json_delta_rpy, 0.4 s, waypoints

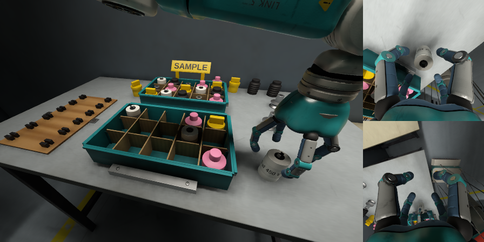R 390 -359 198, 0 0 -100, -72 70 0, 56, tips 0 -34 123, 34 0 124, 0 34 123, -35 0 124. L 401 -49 74, 0 0 -100, 16 -99 1, 73, tips 0 42 123, 44 0 123, 0 -45 123, -44 0 123. Base. Head 29 37. Camera 153 42 283, 70 38 -60, 48 -88 0

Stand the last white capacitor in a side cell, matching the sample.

{"right": {"position": {"x": 0.0, "y": 0.1, "z": 0.0}, "grip": 0.45, "thumb": {"thumb_x": 0.0, "thumb_y": 0.0, "thumb_z": -0.1}, "index": {"index_x": 0.1, "index_y": 0.0, "index_z": 0.0}, "middle": {"middle_x": 0.0, "middle_y": 0.6, "middle_z": 0.4}, "ring": {"ring_x": -0.1, "ring_y": 0.0, "ring_z": -0.1}}, "left": {"position": {"x": -0.4, "y": -0.5, "z": -12.6}, "rotation": {"roll": -0.1, "pitch": 0.0, "yaw": -0.1}, "grip": 0.34, "thumb": {"thumb_x": 0.0, "thumb_y": -12.7, "thumb_z": 0.1}, "index": {"index_x": -18.9, "index_y": 0.0, "index_z": 0.1}, "middle": {"middle_x": 0.0, "middle_y": 18.9, "middle_z": 0.1}, "ring": {"ring_x": 18.9, "ring_y": 0.0, "ring_z": 0.1}}, "head": {"pan": -0.1, "tilt": 0.0}}
